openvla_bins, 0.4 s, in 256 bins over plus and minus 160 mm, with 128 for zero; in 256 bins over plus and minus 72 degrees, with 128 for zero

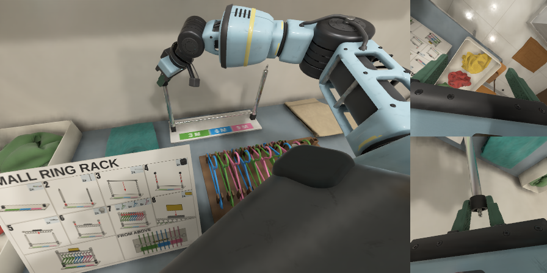R -147 -201 562, -57 24 79, -53 62 -57, 29. L -467 197 -78, 0 68 73, -80 44 -41, 110. Base. Head -37 47. Camera 539, 0 -68 -73

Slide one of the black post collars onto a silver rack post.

128 163 165 128 128 128 0 128 128 128 128 128 128 255 128 128 128 128 128
